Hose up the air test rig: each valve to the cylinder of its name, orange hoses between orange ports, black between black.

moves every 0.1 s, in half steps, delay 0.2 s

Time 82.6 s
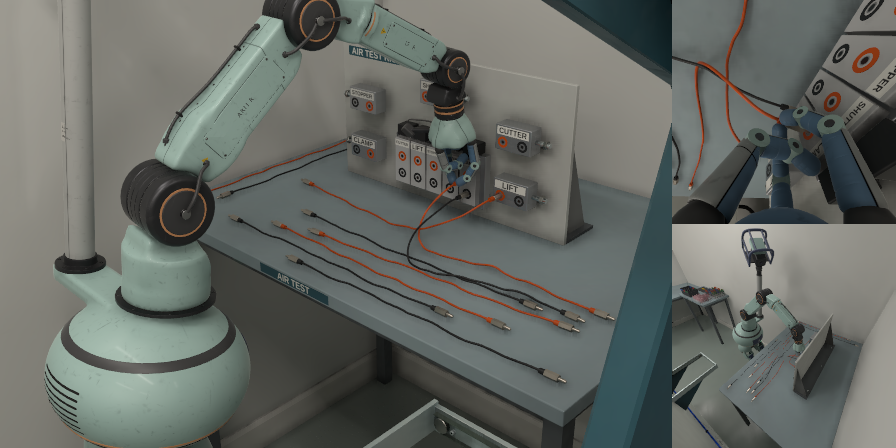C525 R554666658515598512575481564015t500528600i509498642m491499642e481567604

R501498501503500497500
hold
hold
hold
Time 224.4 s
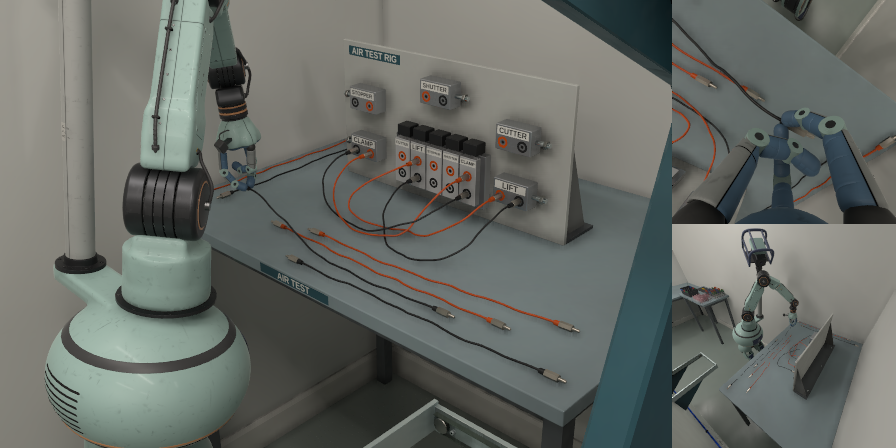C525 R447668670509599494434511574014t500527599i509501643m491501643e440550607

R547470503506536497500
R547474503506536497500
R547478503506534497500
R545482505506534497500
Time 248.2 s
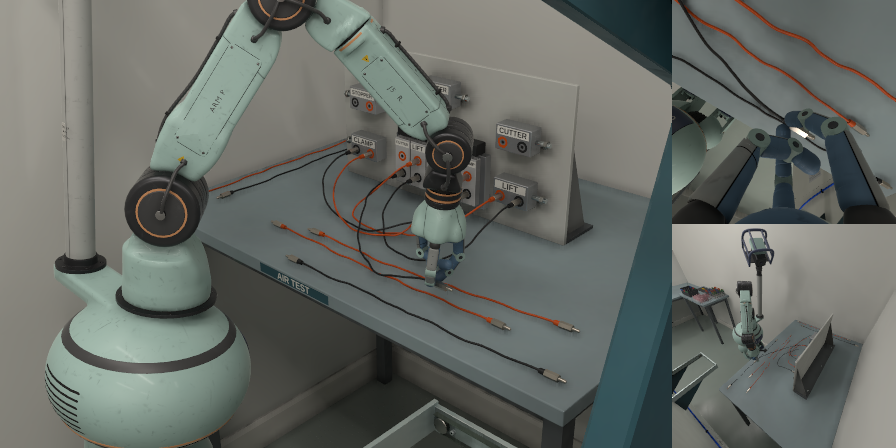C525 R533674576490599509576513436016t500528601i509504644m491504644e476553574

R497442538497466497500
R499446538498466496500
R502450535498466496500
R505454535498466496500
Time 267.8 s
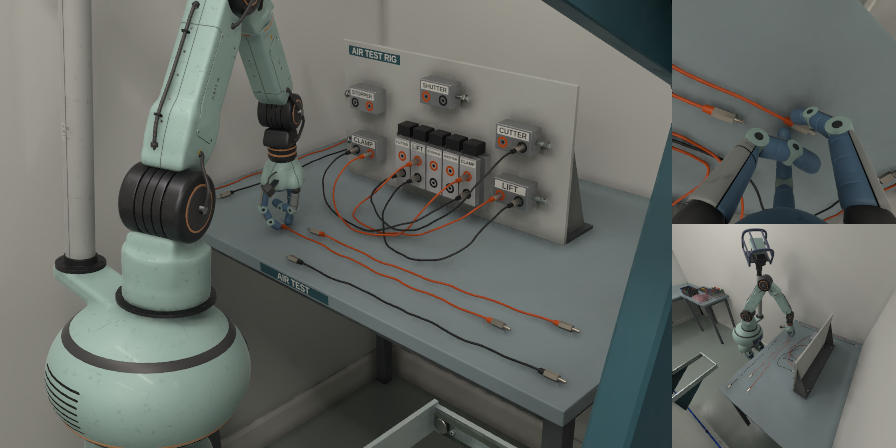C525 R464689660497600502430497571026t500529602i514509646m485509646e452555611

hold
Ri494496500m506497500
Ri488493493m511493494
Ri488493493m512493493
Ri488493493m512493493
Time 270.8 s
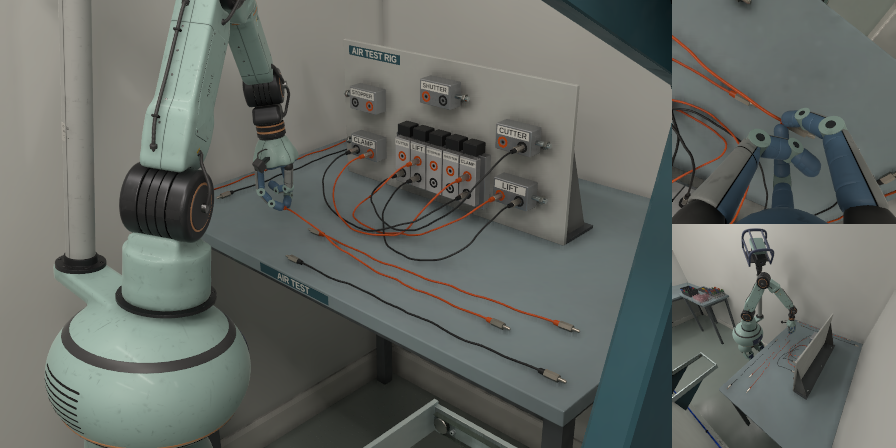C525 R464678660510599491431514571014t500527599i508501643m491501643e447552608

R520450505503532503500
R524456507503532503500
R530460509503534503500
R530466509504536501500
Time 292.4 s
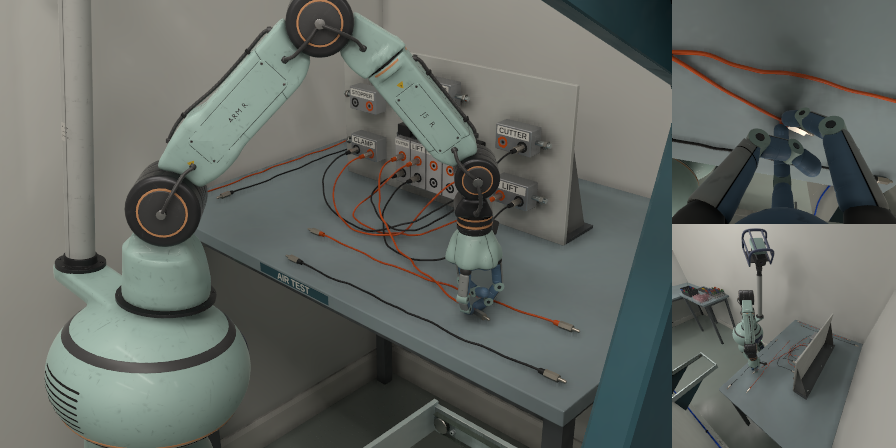C525 R551690571498600503553504415015t500528599i509501643m491501643e492565573

R501502499513500507500
R500498500
R500490500
R500480500
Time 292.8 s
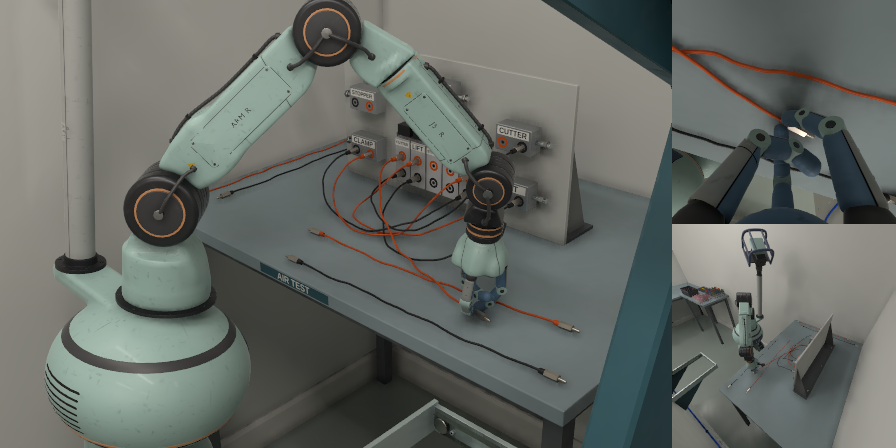C525 R552690570493599512552514416014t500528599i509501643m491501643e494567570

R500470500
R500464500
R500462500
R500462500
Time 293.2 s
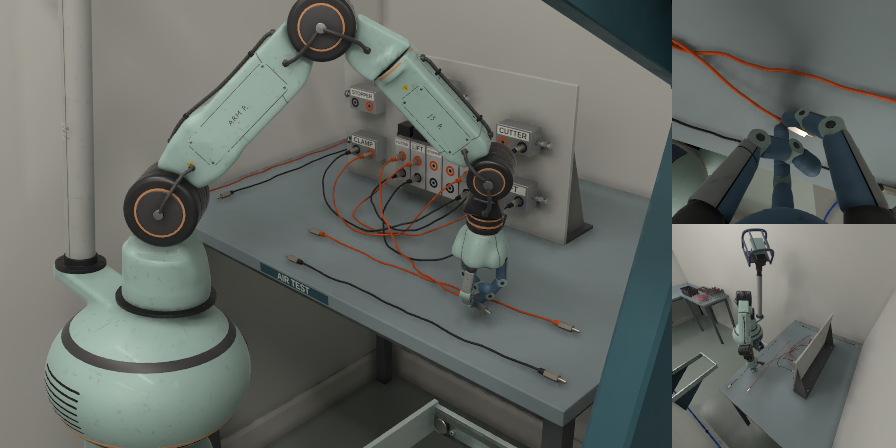C525 R552684570493599512553514416014t500528599i509501643m491501643e491564570

R500476500499500501500
hold
hold
hold
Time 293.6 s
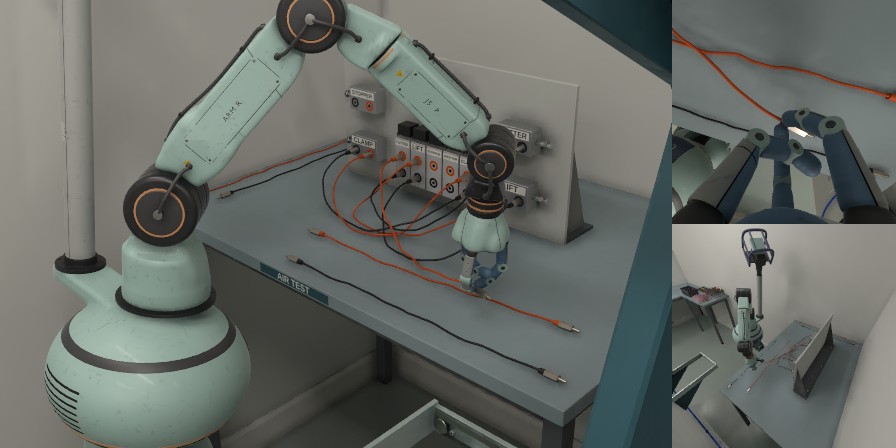C525 R552678570493599511552514416014t500528599i509501643m491501643e489562570

R489482514500488500500
R478462529499478499500
R475452537497472497500
R477448539497466497500
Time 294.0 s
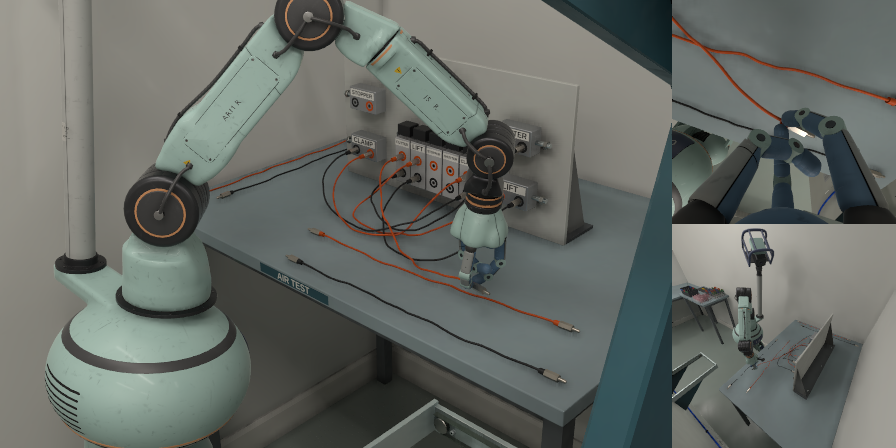C525 R549675573492599511559513420014t500528599i509501643m491501643e486559572

R482450539497464497500
R487452537497464497500
R489456534497464497500
R491458533497464497500
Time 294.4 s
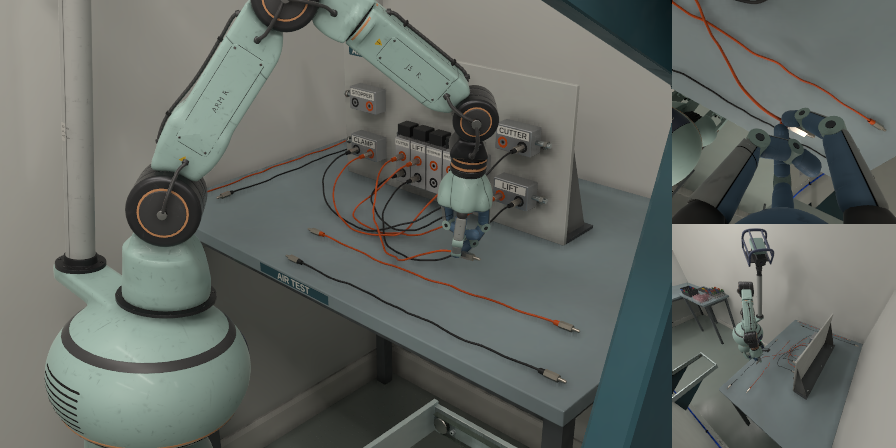C525 R545663582493600506579509439014t500528599i509501643m491501643e477554576

R492460534499464499500
R495462534499466499500
R498462534498466496500
R498464534498464496500
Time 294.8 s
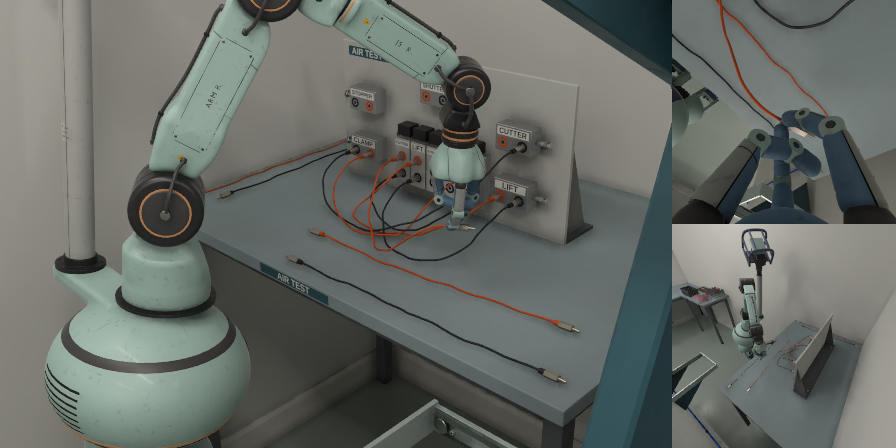C525 R543655589494600503592507462014t500528599i509501643m491501643e471551578

R498466537500464497500
R502466535500466497500
R504468537498464496500
R504470537500464494500
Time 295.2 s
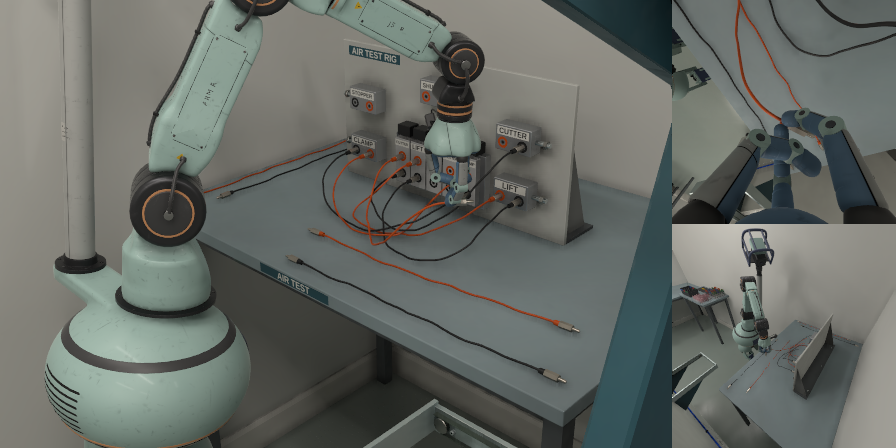C525 R543647597497600500599503488014t500528599i509501643m491501643e468549580

R504472540501466496500
R508472541501464496500
R509474542501464496500
R512476545501466496500
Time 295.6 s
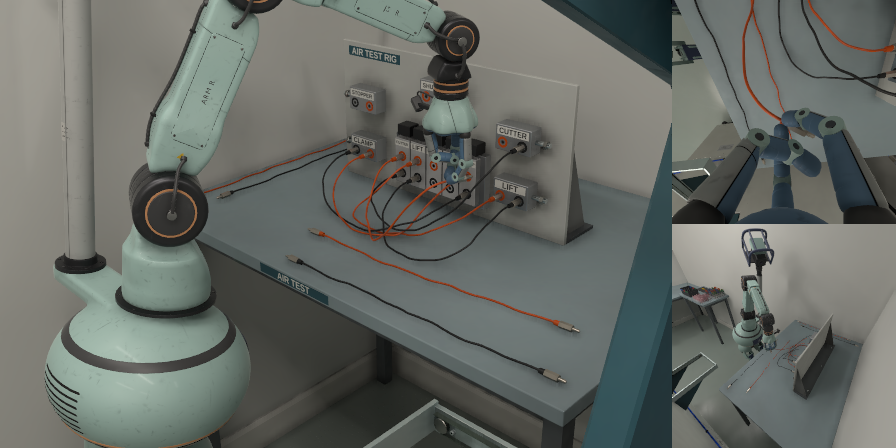C525 R545640605500600500599499516014t500528599i509501643m491501643e466549582

R515480545500466497500
R518484551503464497500
R522488555503464497500
R527492556501466496500
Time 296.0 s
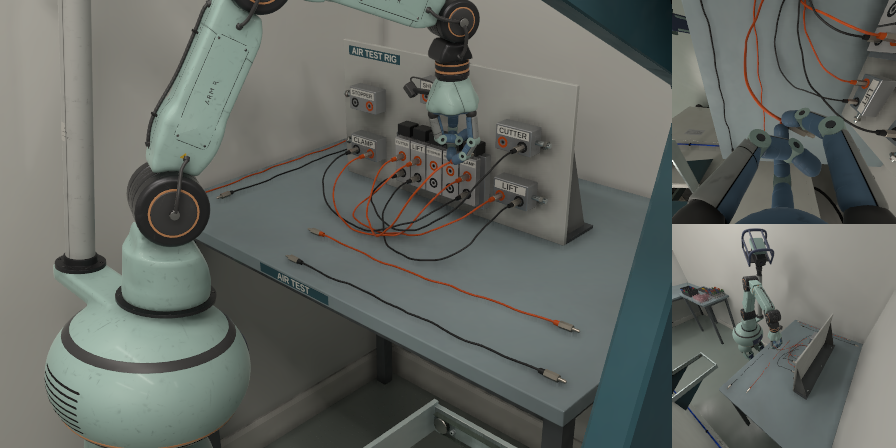C525 R548636616503600502591497542014t500528599i509501643m491501643e468550585

R534500560503466497500
R538508561503468497500
R541518558503480497500
R539524551
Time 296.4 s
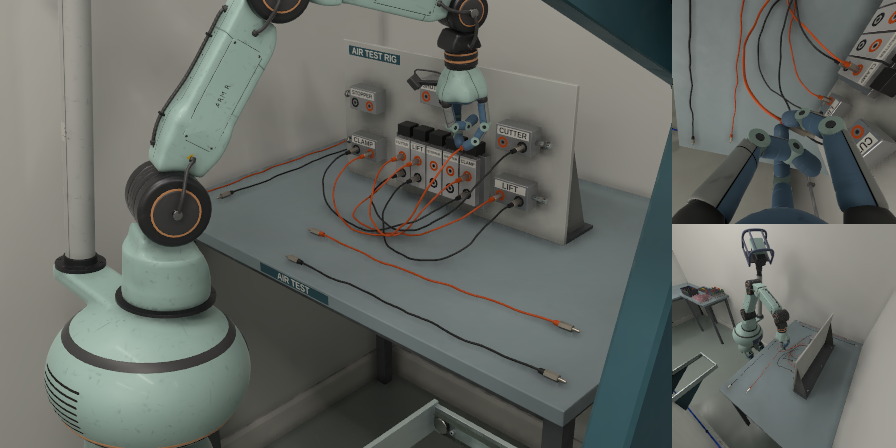C525 R555635629504600504577494564014t500528599i509501643m491501643e475556590

R533526540501498499500
R526524531
R519520521
R514514514
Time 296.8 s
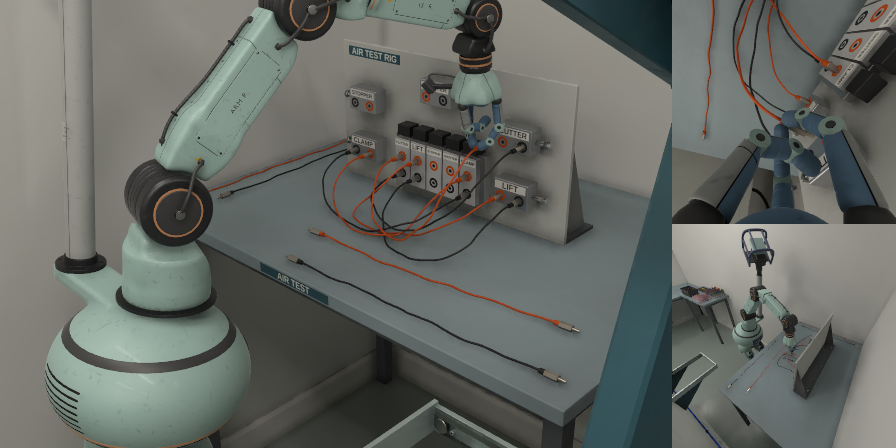C525 R562641638505600505574493567014t500528599i509501643m491501643e483564596

R507508507
hold
hold
hold
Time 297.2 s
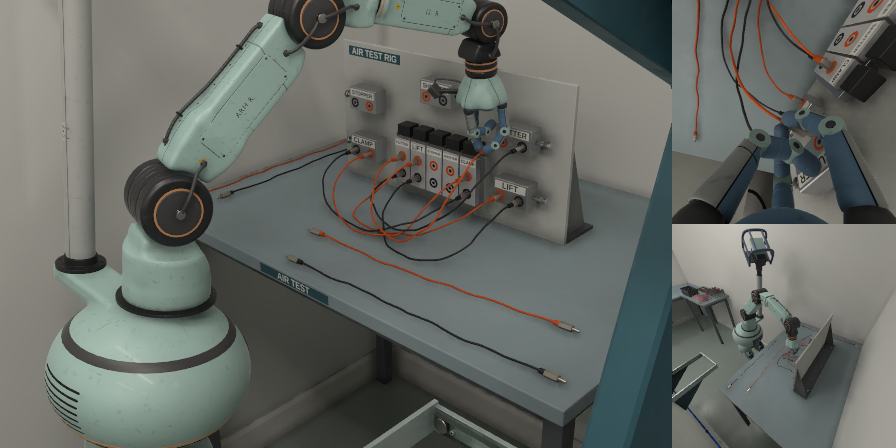C525 R564643640505600505574493567014t500528599i509501643m491501643e485567597

R507498504499502501500t500500502
R514496508496502504500
R513500507496502504500t500500502
R510502504
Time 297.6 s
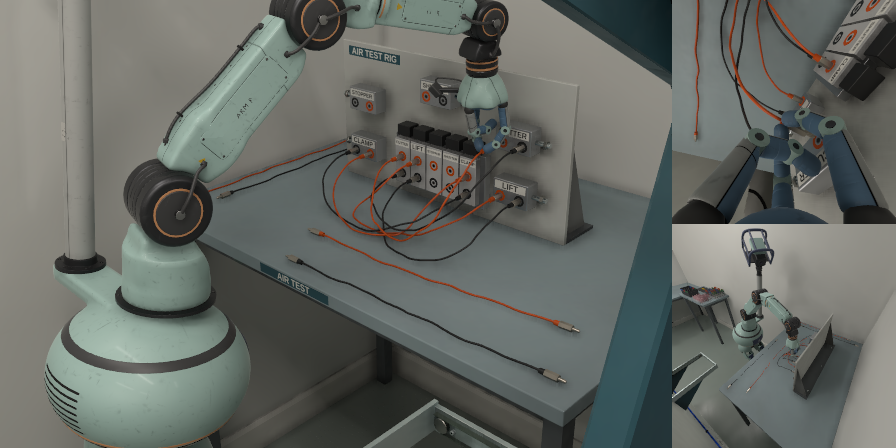C525 R566642641504600503575495566014t500528601i509501643m491501643e487569598

R507504501t500500498
R507506501
R507506501
R507506501
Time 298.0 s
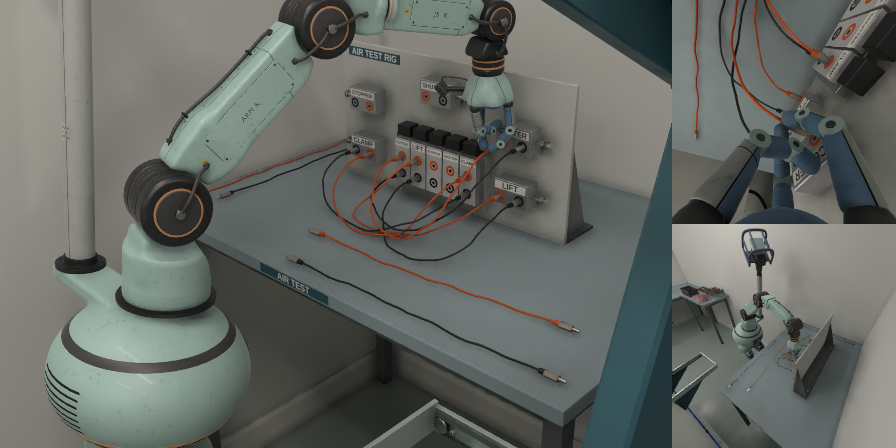C525 R567643642503600503575496566014t500528600i509501643m491501643e489572599

R507504501
R507502504
R506498506501500499500
R503496506504500496500
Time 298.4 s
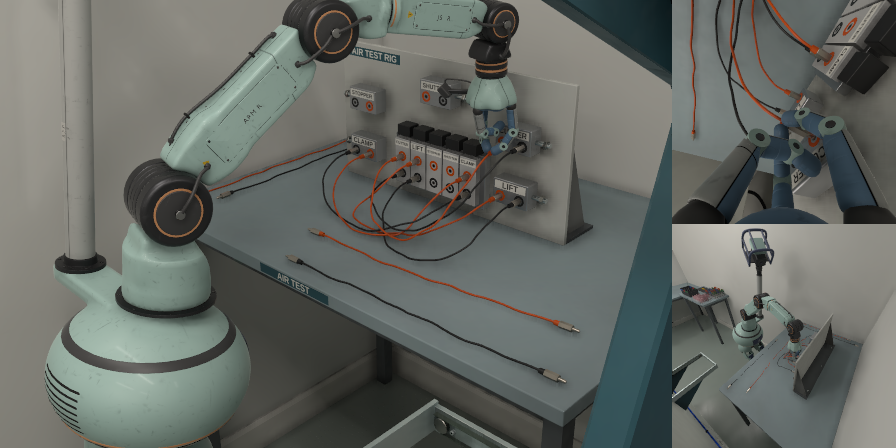C525 R569644642503600503575496566014t500528599i509500643m491501643e491574600

R503494506508500491500
R502492504510500487500
R502492504511500486500
R502492504512500487500
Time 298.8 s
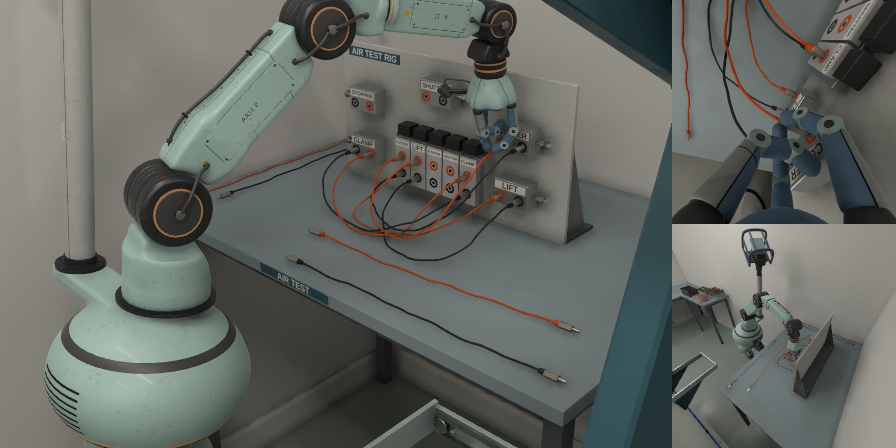C525 R569643643509599507575489565015t500528599i508498642m491499642e488570598

R503492503512500487500
R501492501511500486500
R501494501507500490500
hold
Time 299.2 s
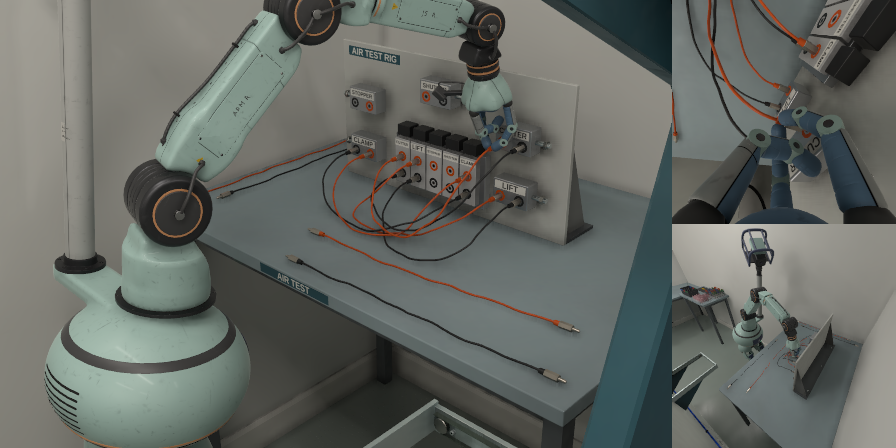C525 R569642643518597516573476564015t500528599i509497642m491498642e482563595

R503500503
hold
hold
R503498503507500493500
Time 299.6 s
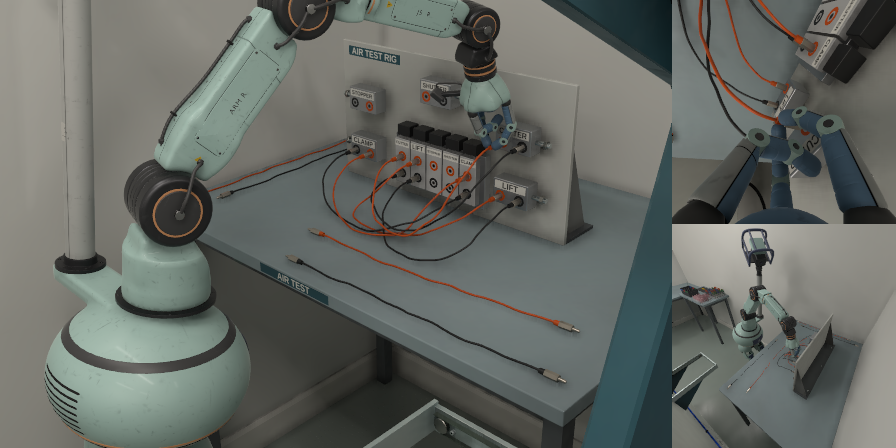C525 R569641643519597516573475564015t500528599i509497642m491498642e482562595

R504500504514500486500
R503498506515500484500
R504498507514500483500
R507500510511500486500
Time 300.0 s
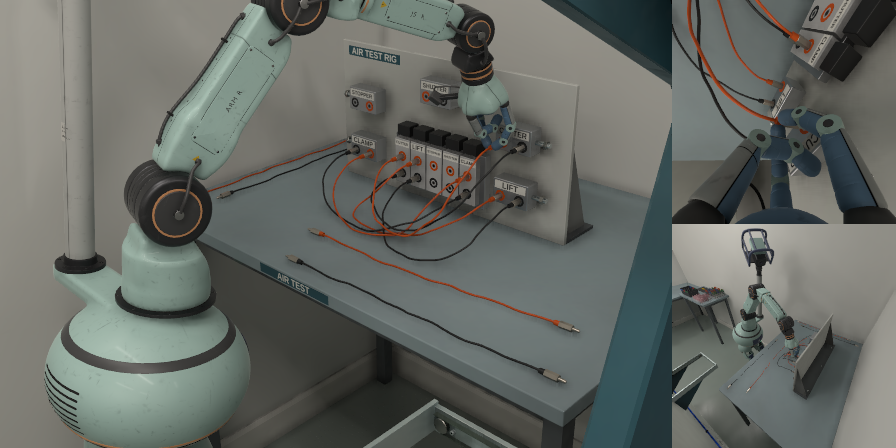C525 R569641643527594523571465561016t500528599i509496642m490497642e478559592

R509498511510500490500t500500501m511504496
R512498511506500494500
R512496511504500496500t500500502i488506496m511506497
R512496511t500500502
